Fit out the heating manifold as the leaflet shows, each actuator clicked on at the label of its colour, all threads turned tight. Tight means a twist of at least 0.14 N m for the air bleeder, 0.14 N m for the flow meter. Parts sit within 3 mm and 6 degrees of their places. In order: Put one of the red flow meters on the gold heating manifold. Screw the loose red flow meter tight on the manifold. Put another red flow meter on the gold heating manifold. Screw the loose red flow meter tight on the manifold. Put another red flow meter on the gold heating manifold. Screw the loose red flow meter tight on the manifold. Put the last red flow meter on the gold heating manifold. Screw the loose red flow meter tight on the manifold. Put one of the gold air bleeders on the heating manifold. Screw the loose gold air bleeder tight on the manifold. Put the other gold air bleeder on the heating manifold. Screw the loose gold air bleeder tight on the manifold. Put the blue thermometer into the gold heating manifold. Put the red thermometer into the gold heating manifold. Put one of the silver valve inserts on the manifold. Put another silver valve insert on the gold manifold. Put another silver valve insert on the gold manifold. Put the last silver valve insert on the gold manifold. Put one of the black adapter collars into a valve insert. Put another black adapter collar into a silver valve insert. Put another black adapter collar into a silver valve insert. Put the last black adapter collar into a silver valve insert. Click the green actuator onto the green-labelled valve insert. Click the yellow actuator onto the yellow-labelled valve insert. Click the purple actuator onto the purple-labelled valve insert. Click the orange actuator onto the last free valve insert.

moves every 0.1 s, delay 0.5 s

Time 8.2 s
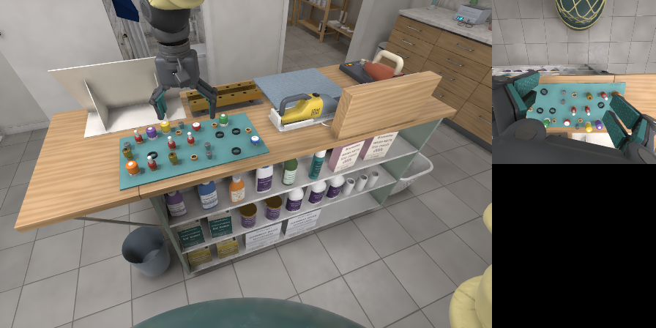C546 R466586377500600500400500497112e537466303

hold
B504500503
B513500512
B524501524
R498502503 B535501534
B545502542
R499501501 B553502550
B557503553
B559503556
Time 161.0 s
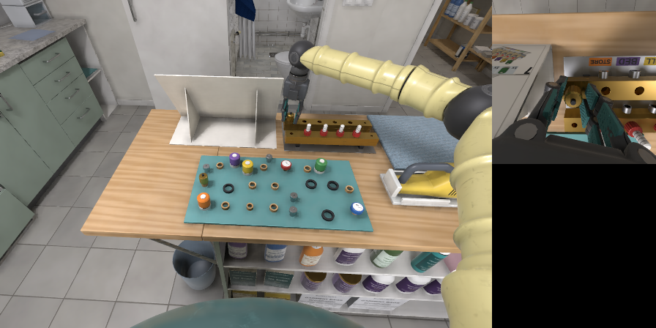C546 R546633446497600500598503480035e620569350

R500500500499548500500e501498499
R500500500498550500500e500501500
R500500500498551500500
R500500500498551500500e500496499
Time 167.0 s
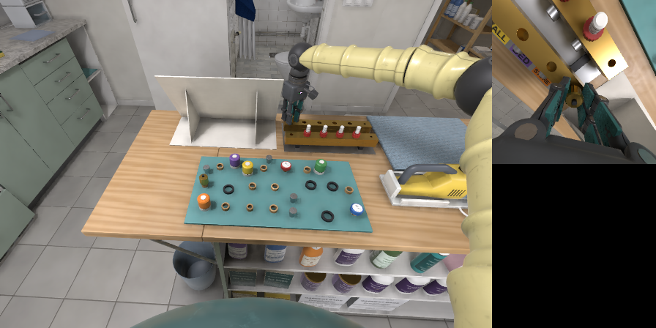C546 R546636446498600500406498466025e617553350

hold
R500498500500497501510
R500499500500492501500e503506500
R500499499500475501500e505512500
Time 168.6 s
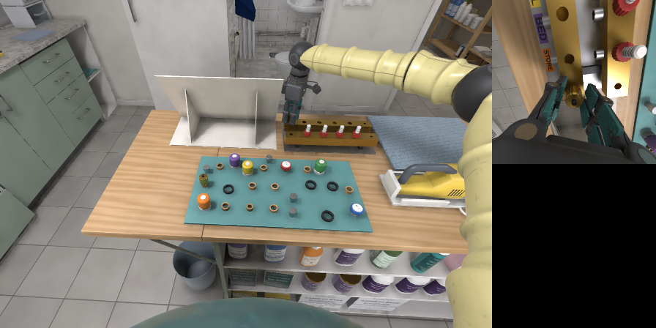C546 R546635446497600499472499404035e618559350

R500500500502451500500
R499499500502451500500e501504500
R499499499501454500500
R499500500501467500500
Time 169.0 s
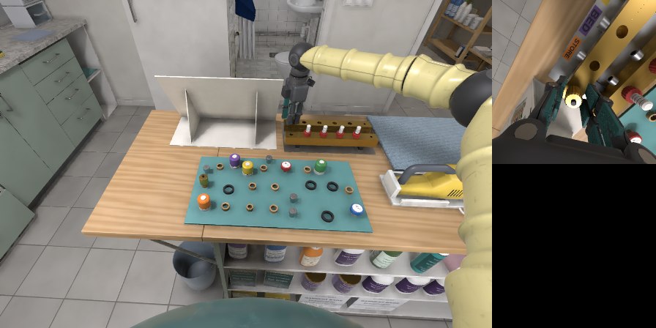C546 R546635446497600500546501411035e619562350

R499500500501481500465e501504500
R500499500500493500500
R500499500500507500500
R500500500499527500500
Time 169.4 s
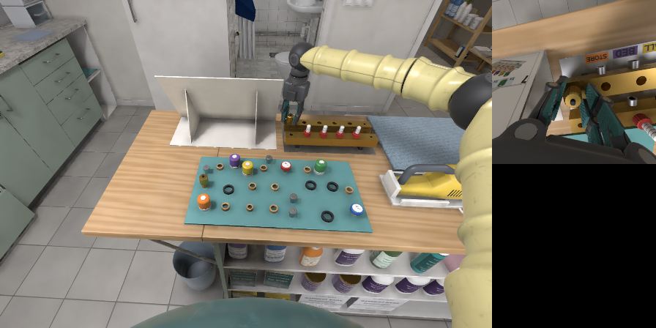C546 R546635446497600500594503466035e619563350

R500500500499543500500e500498500
R500500500499549500500
R500500500498550500500e499497500
R500500500498550500500
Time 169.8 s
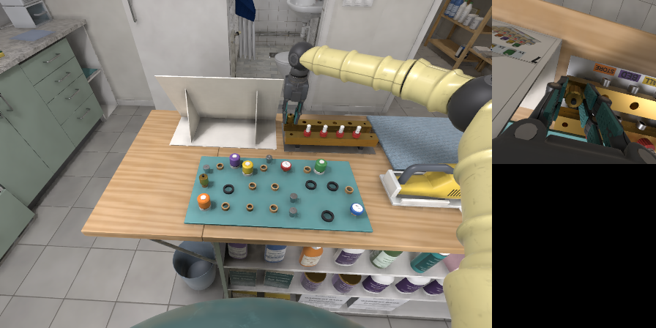C546 R546635446497600499599503489025e619564350

R500500500498550500500e499496500
R500500500498550499500
R500500500498550499500e497495501
R500500500498550500500
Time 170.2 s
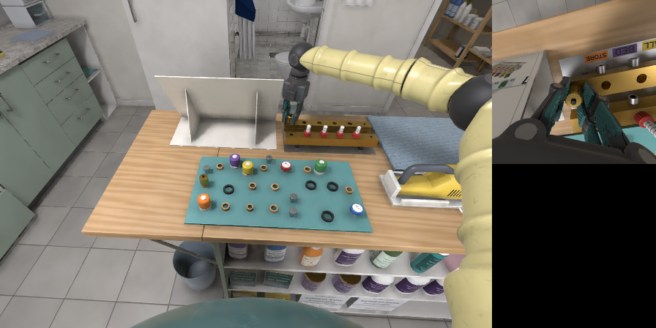C546 R546635447497600500573502432025e619563350

R500500500497550500500e497494500
R500500500497550500500
R500500500497550500500e497497501
R500500500497550501500
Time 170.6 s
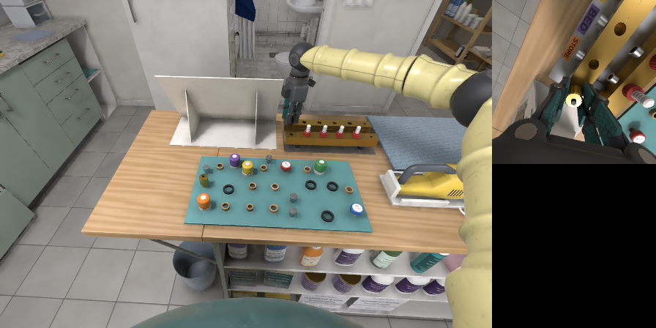C546 R546635446497600500505501400025e619560350

R500500500498550501500e498494500
R500500500498550501500
R500499500497550501500e498495500
R500499500498538501500
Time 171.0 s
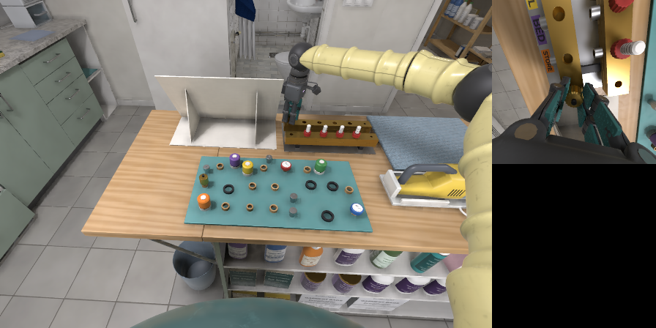C546 R546635446498600501435499424025e618557350

R500499500499518501500
hold
hold
hold
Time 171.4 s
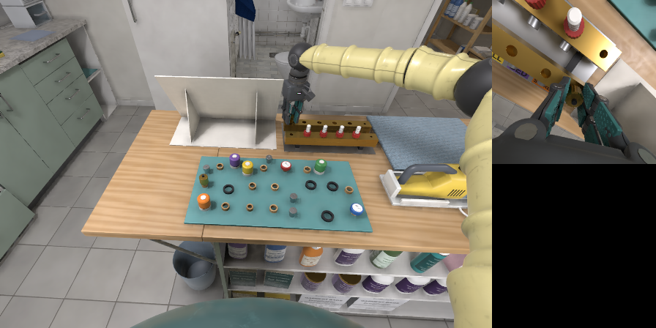C546 R546635446498600500400498490025e617554350

hold
R500499500500498501510
R500499500500493501500
R500499500500476501500e502506500
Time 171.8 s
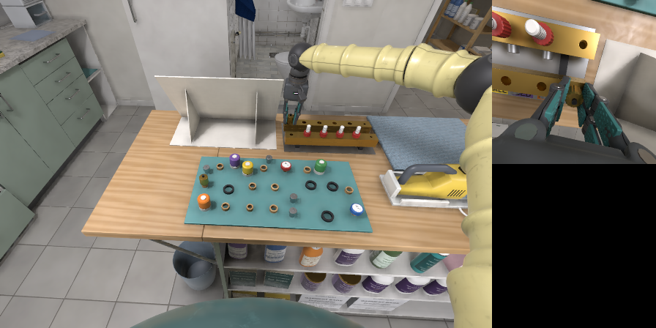C546 R546635446497600500401497516025e616553350

R500500499501459501500
R500501499501451500500e503509500
R499500499501450500500
R499500500502450500500e503509500
R500499500502450500500
R500500499501450500500e502507500
